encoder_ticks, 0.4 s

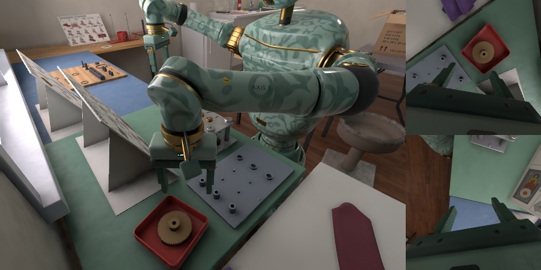R joints 138 58 -103 107 -112 122 61, 492 -293 200, 0 0 -100, 81 59 0, 80. L joints 117 28 -96 54 137 -116 -60, 677 263 132, 1 0 -100, 83 -56 1, 79. Torso joints 183. Base. Camera 791 510 461, -43 -68 -59, -84 54 -1
3620,2703,879,3270,774,3439,2741,80,3383,2367,952,2665,3602,731,1371,79,183,0,0,2048

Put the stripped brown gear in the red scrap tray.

3620,2703,879,3270,773,3439,2742,80,3481,2518,929,2974,3693,685,1554,79,183,0,0,2048
